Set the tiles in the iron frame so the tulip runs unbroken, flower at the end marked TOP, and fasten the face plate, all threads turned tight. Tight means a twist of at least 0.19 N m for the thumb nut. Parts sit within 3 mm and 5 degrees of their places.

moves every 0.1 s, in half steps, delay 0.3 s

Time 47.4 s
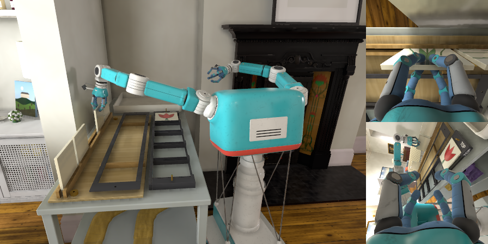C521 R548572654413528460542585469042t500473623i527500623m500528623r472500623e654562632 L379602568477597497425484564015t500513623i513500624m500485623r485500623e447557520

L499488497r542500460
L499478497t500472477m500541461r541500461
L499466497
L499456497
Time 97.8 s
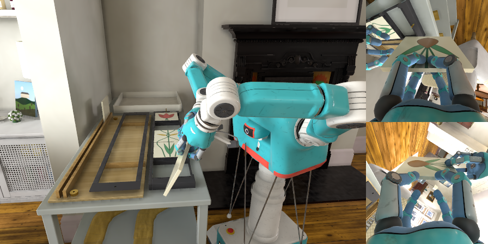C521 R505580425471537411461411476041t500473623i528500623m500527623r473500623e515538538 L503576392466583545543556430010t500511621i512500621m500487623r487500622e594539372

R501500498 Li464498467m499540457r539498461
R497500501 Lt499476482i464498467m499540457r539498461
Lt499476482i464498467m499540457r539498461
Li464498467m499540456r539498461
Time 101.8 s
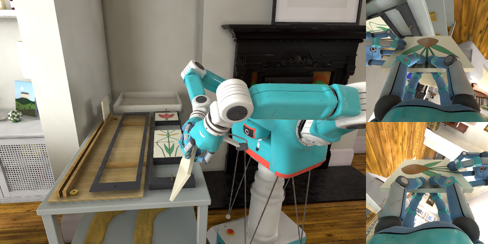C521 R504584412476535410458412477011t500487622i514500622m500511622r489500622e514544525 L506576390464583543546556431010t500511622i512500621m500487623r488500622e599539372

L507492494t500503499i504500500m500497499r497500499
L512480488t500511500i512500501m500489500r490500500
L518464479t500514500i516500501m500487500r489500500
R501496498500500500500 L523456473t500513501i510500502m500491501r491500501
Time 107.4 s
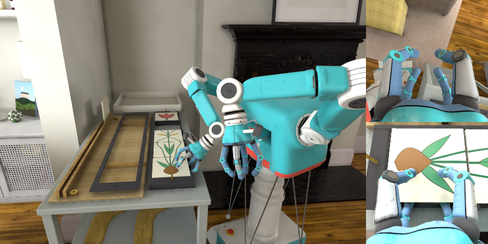C521 R499632466429571493543550575056t500466623i534500624m500536623r464500623e515550520 L539585382514591460457469415042t500528623i528500623m500472623r472500623e602528378

R527488499m500501500r499500500
R529482499
R530478500t500503500i497500500m500499500
R524464500500500496500t500505500i494500500m500499500
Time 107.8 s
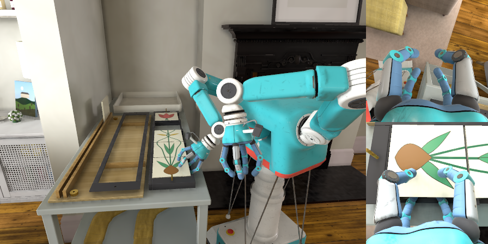C521 R502631466430571493543550576053t500466623i534500624m500533623r467500623e515550519 L539585382514591460457469415042t500528623i528500623m500472623r472500623e602528378

R515450500501500487500t500502499i497500499m500497499r503500499
R505436498501500483500t500512496i482500494m500482494r519500494
R495424496502500481500t500502500i498500500m500495500r505500500e486454566
R485422495503500479500t500503500i495500499m500496500r504500500
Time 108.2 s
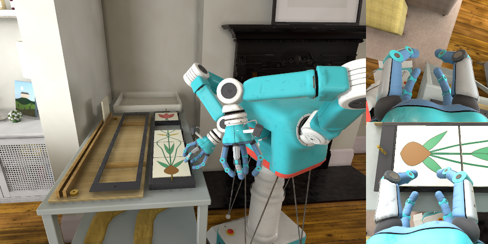C521 R507624467431572493544549575049t500470623i530500624m500533623r467500623e517546519 L539585382514591460457469415042t500528623i528500623m500472623r472500623e602528378

R480428496503500479500t500496502i506500503m500505503r495500503
R480448496503500484500t500498501i504500501m500503501
R486468496502500490500
R493484495r499500500
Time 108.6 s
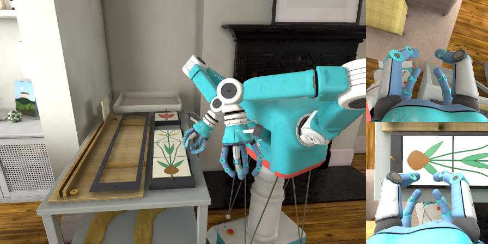C521 R505608467443582494551541576037t500475622i524500622m500525622r475500622e516538529 L539585382514591460457469415042t500528623i528500623m500472623r472500623e602528378

hold
R501500498500500500500
hold
hold
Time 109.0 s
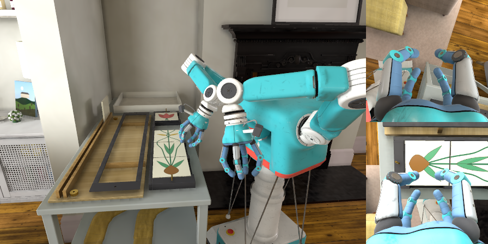C521 R503602466449586495553536576041t500473623i527500623m500527623r472500623e515537533 L539585382514591460457469415042t500528623i528500623m500472623r472500623e602528378

B498500495
B493500483
B487500468
L504500502 B482500456
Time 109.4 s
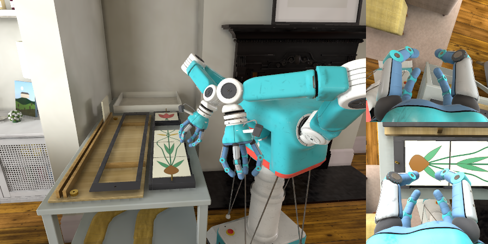C521 R503602467449586495554536576041t500473623i528500623m500527623r472500623e515537533 L539585382514591460457469415042t500528623i528500623m500472623r472500623e603528378

R503500499 B478498445
L498502499 B474497435
B472496423
R501500498 B470495413
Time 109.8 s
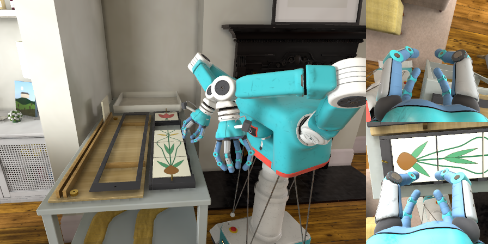C521 R506602478449586500561536571041t500473623i528500623m500527623r472500623e522537541 L534585391510591459449469420042t500528623i528500623m500472623r472500623e598528380

R498502499 L499502497500502500500 B470494405
L498504499 B472492404
B474490408
B477488415
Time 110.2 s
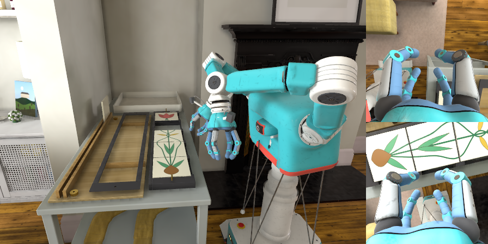C521 R515602498449586508571536560041t500473623i528500623m500527623r472500623e541537556 L529585407503591458436469429042t500528623i528500623m500472623r472500623e590528386

B481486427
L500502496 B486484439
B492483452
hold
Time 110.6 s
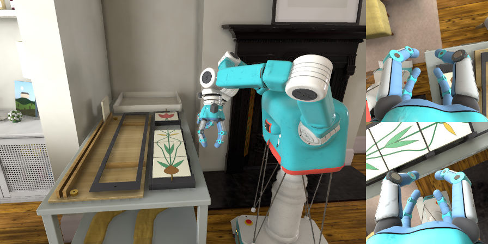C521 R526602517452586517581536546041t500473623i528500623m500527623r472500623e562537571 L522585425495591458424469442042t500528623i528500623m500472623r472500623e578528394

R497502497 L499504497
L501504494
R503498493 L506500492502498501500
hold
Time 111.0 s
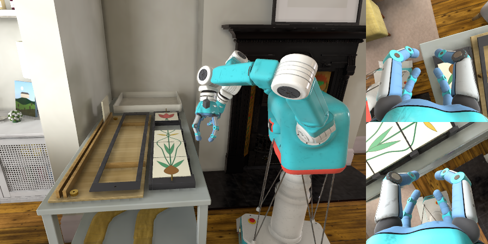C521 R530602526453586522585536539041t500473623i528500623m500527623r472500623e573537577 L518585435491591458419469450042t500528623i528500623m500472623r472500623e571528399

hold
hold
hold
hold
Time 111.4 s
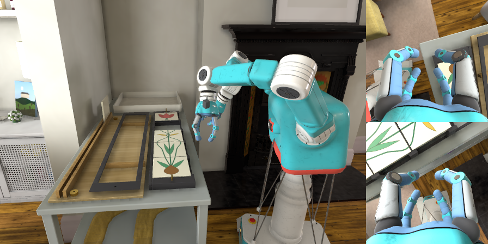C521 R530602526454586522585536538041t500473623i528500623m500527623r472500623e574537577 L518585435491591459419469449042t500528623i528500623m500472623r472500623e571528399

hold
R502502496 L502502496 B500500499
R502500496 B502500494
B508500488
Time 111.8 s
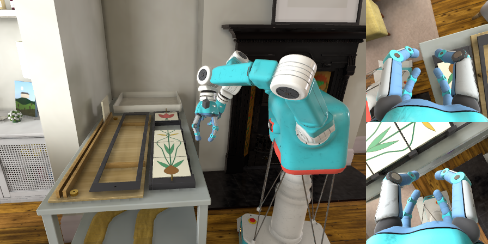C521 R530602527454586522585536538041t500473623i528500623m500527623r472500623e574537577 L518585435491591459419469449042t500528623i528500623m500472623r472500623e571528399

B511499482
B512499475
L503500499 B514498468
R503500499 B516496463
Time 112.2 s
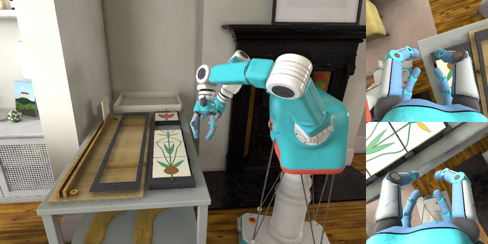C521 R530602530454586524586536535041t500473623i528500623m500527623r472500623e576536579 L516585440490591459418469452042t500528623i528500623m500472623r472500623e568528401

B518495457
L498504499 B520494452
B521492452
B523489452
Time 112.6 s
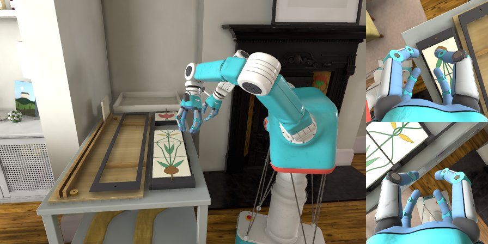C521 R529602545458586529590536524041t500473623i528500623m500527623r472500623e579537587 L502585457485591461412469463042t500528623i528500623m500472623r472500623e551528411

B525487451
B528485447
R515494496 L516494494 B531484438
R533482495 B531483428
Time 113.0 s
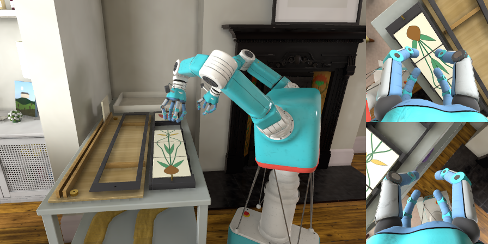C521 R529602568465586537593536506041t500473623i528500623m500527623r472500623e588537599 L486585487477591465407470481042t500528623i528500623m500472623r472500623e525528432

L526486496 B522484413
B517485400
R498504495 L495506496 B515486391
L499502502 B517487398
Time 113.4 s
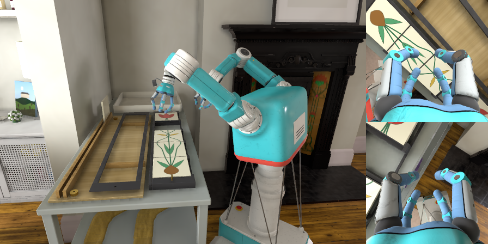C521 R529602594471586542593536490041t500473623i528500623m500527623r472500623e595534615 L473585521472591469405469497042t500528623i528500623m500472623r472500623e505527457

B523481436
R486512511 L485512509 B526477448
B526474444
B524471452
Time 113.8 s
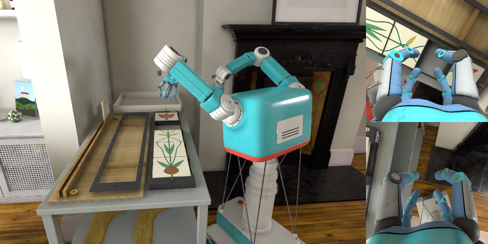C521 R552601623485585550585537462041t500473623i528500623m500527623r472500623e620534625 L476584572463591480409468527042t500528623i528500623m500472623r472500623e484526505

R502496496 B522468458
B520465463
B518462468
B515460473
